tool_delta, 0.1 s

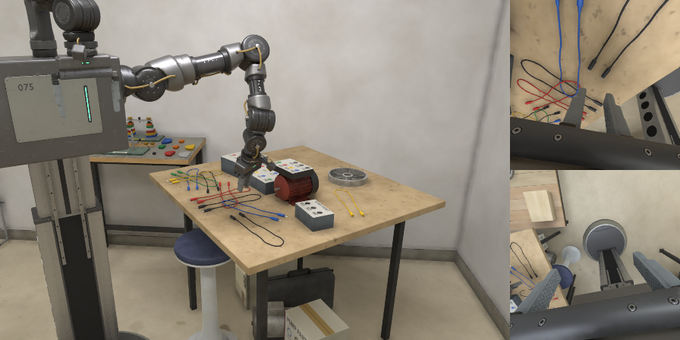R -387 185 946, 0 100 0, -86 0 -52, 110. L -44 566 1409, -20 94 27, -59 10 -80, 28. Base. Camera 709, 0 34 94, 100 0 0

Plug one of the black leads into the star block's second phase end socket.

R500500500 L496488543500498521500 B500500500
